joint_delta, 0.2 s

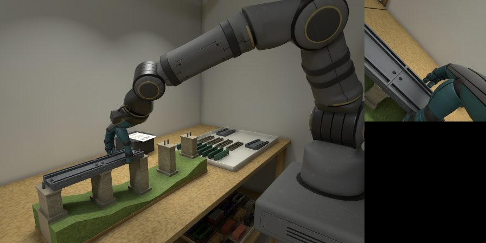R joints -80 33 -44 93 -8 35 53, 469 331 975, 3 1 -100, 100 -1 3, 65, tips 12 0 104, 18 77 105, 3 78 105. Torso joints 539. Base. Camera 6 622 1181, 64 -74 -23, -76 -65 -1

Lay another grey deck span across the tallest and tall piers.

R503474497481495535483499t500500500i500500500m500500500 B500500500
